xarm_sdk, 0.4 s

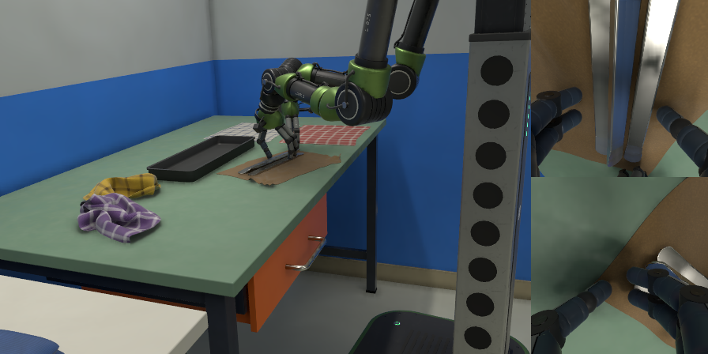R 512 -147 822, -19 28 -94, -53 78 33, 14, tips 0 -16 146, 12 15 147, -12 15 146. L 492 -22 824, -16 -19 -97, 98 -13 -14, 69, tips 0 44 145, 12 -43 147, -12 -43 147. Base. Camera -250 1322 1204, 49 -82 -28, -87 -50 -5
right.set_servo_cartesian([512.2, -146.7, 822.4, 160.5, 0.0, -146.1])
right.set_gripper_position(93)
right.move_thumb(0.0, -15.9, 145.5)
right.move_index(11.5, 15.3, 146.6)
right.move_middle(-11.5, 14.8, 146.4)
left.set_servo_cartesian([492.3, -22.3, 824.3, -171.7, 11.9, 84.3])
left.set_gripper_position(468)
left.move_thumb(0.0, 43.8, 145.5)
left.move_index(11.5, -42.5, 147.0)
left.move_middle(-11.5, -42.9, 146.8)
base.move(0.0, 0.0, 0.0)

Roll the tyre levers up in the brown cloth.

right.set_servo_cartesian([512.2, -146.9, 820.7, 160.4, 0.0, -146.1])
right.set_gripper_position(126)
right.move_thumb(0.0, -20.4, 147.3)
right.move_index(11.5, 15.4, 146.9)
right.move_middle(-11.5, 14.9, 146.7)
left.set_servo_cartesian([483.5, -18.5, 823.9, -171.7, 11.9, 82.7])
left.set_gripper_position(474)
left.move_thumb(0.0, 44.5, 145.3)
left.move_index(11.5, -42.9, 147.0)
left.move_middle(-11.5, -43.2, 146.8)
base.move(0.1, 0.0, 0.0)
